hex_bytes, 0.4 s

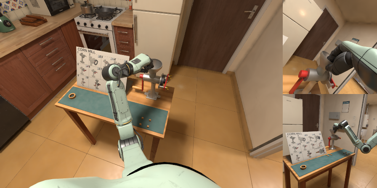R 35 468 608, 45 80 40, 59 -60 54, 0, tips 19 44 148, 30 62 150, 9 61 149, -13 52 68. Base. Head 31 49. Camera 739, 0 75 66, 100 0 0

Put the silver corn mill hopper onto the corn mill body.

800800800800800800FA17F779381880B84D81080C84D818800800800800800800800800
